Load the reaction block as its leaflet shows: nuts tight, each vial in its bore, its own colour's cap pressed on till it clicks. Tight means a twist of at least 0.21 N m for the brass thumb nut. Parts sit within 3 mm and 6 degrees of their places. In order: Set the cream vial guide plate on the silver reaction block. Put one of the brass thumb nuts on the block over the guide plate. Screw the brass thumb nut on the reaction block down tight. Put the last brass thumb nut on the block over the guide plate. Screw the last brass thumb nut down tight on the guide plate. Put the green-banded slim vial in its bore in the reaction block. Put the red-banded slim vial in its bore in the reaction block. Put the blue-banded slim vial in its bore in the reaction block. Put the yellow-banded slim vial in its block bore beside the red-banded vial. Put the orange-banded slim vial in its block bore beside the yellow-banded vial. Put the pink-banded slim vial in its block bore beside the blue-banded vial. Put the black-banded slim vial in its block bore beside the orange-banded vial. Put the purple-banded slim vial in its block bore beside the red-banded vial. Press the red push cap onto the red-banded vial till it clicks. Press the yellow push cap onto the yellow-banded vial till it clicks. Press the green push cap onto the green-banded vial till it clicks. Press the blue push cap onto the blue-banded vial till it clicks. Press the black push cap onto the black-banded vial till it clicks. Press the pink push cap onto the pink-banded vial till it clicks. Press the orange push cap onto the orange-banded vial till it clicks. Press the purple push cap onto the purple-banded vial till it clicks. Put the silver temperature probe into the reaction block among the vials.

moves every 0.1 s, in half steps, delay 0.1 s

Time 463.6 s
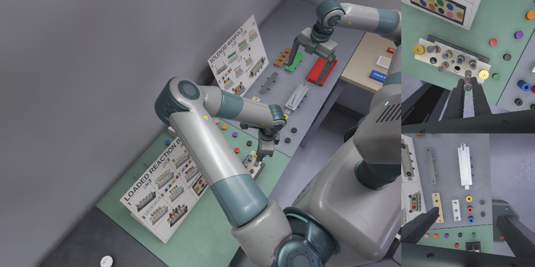C558 R600696438500600500565500424128e682649436 L553741366501600499512500599016e483629348

L500560497
L500548497
L500530497
hold
hold
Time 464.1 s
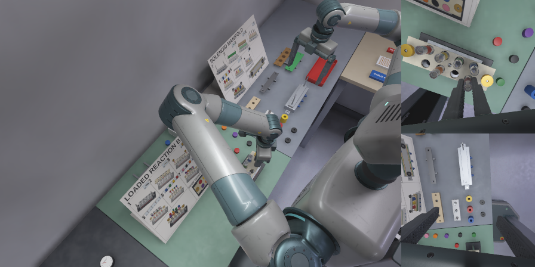C558 R600696438500600500565500424128e682649436 L553751366501600499511500599016e484637350

hold
L500500497500500500514
L500500497500500500509
hold
hold
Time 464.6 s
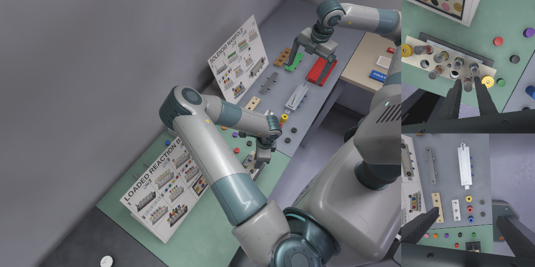C558 R600696438500600500565500424128e682649436 L553752366501600500511500599025e484637350

L500494497
L500468497
L499434499
L496398504e490424473
L486382514e490410465
